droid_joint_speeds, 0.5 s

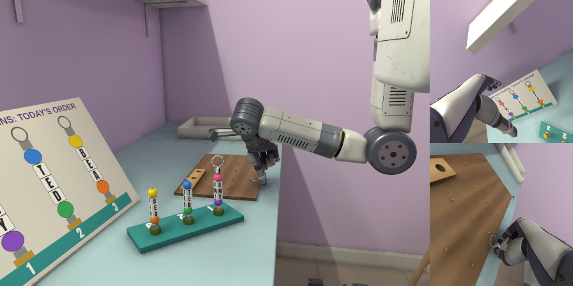R joints -6 -2 -2 111 -43 -115 71, 334 -312 26, -26 0 -97, 0 -100 0, 3, tips 15 32 124, 16 56 125, 6 44 72, -10 40 64, -21 39 58. L joints 101 10 -71 77 62 -97 61, 625 -19 495, 0 0 -100, -100 0 0, 96, tips 15 12 123, 21 -106 124, 4 -106 125, -13 -107 122, -28 -104 102. Torso joints 790. Camera 281 565 364, 21 -94 -26, -98 -21 -2

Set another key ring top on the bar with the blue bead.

[-0.22, 0.18, -0.24, 0.38, 0.20, 0.29, -0.06, 0.99, 0.000, -0.002, 0.002, -0.002, 0.005, 0.003, 0.000, 0.000, -0.004, 0.000, 0.002, -0.004, -0.001, 0.002, -0.006, 0.00, 0.00, 0.00, 0.00, 0.00, 0.00, 0.00, 0.00, 0.000, 0.000, 0.000, 0.000, 0.000, 0.000, 0.000, 0.000, 0.000, 0.000, 0.000, 0.000, 0.000, 0.000, 0.000, 0.001]
